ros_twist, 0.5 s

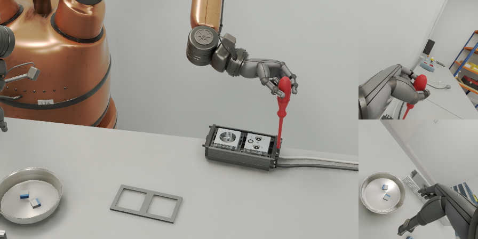R 595 112 142, 0 0 -100, 100 0 0, 81, tips 13 -10 103, 18 89 104, 3 90 105, -11 90 102. L 425 712 225, 76 58 -29, 61 -80 1, 12, tips 15 -22 104, 14 -54 104, 5 -38 57, -9 -34 51. Camera 1452 640 987, -76 -12 -64, -16 99 0

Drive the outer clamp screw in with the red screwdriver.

right_twist: {linear: {x: 0.000, y: 0.000, z: 0.000}, angular: {x: 0.00, y: 0.00, z: 0.00}}
right_gripper: {position: 0.081}
right_thumb: {thumb_x: 0.000, thumb_y: 0.000, thumb_z: 0.000}
right_index: {index_x: 0.000, index_y: 0.000, index_z: 0.000}
right_middle: {middle_x: 0.000, middle_y: 0.000, middle_z: 0.000}
right_ring: {ring_x: 0.000, ring_y: 0.000, ring_z: 0.000}
left_twist: {linear: {x: -0.004, y: -0.002, z: -0.006}, angular: {x: -0.01, y: 0.01, z: 1.17}}
left_gripper: {position: 0.011}
left_thumb: {thumb_x: -0.002, thumb_y: -0.003, thumb_z: 0.002}
left_index: {index_x: -0.002, index_y: 0.002, index_z: 0.002}
left_middle: {middle_x: 0.000, middle_y: 0.002, middle_z: 0.009}
left_ring: {ring_x: 0.000, ring_y: -0.001, ring_z: 0.007}
